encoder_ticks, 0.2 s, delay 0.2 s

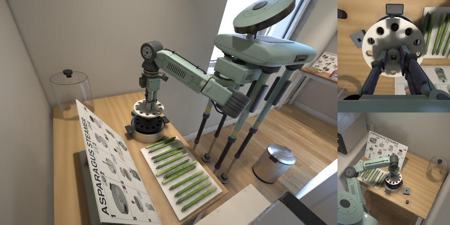R joints -53 108 68 102 -114 -106 -59, 672 -18 1015, 0 0 -100, -5 100 0, 28. Torso joints 604. Base. Camera 925 543 1423, -45 -67 -59, -87 47 12
1446,3281,2826,3212,755,844,1378,28,604,0,0,2048

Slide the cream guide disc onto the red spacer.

1442,3274,2830,3222,761,850,1373,19,604,0,0,2048
